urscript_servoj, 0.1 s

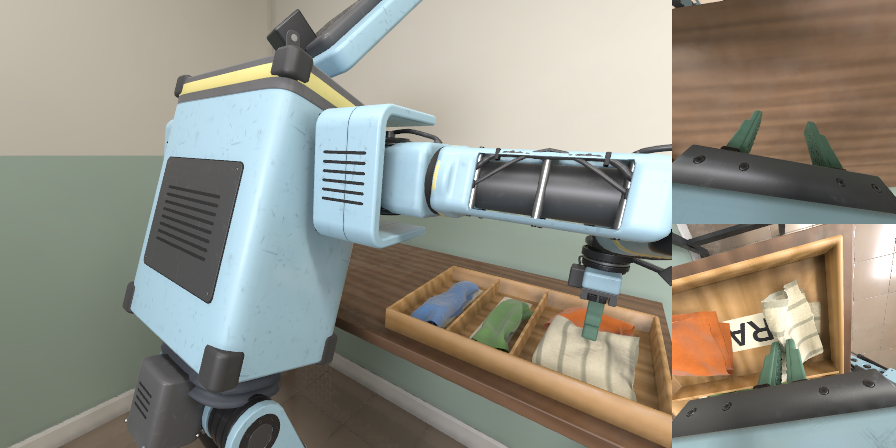R joints 106 95 -99 114 86 -80 -71, 332 -511 939, -1 0 -100, -100 -1 1, 8. L joints 100 64 -73 120 92 -101 36, 405 305 1040, 0 0 -100, 33 94 0, 60. Torso joints 470. Base. Camera -370 -511 1246, 74 64 -22, 66 -75 2
servoj([1.8558, 1.6585, -1.7357, 1.9977, 1.4964, -1.3979, -1.2373]) # right
rq_move(237) # right
servoj([1.7380, 1.1146, -1.2662, 2.0975, 1.6014, -1.7548, 0.6346]) # left
rq_move(116) # left
set_torso([0.470])
set_base([0.000, 0.000, 0.0000])

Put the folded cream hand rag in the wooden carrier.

servoj([1.8283, 1.6082, -1.7542, 1.9478, 1.4857, -1.3507, -1.2333]) # right
rq_move(236) # right
set_base([0.000, 0.000, -0.0001])
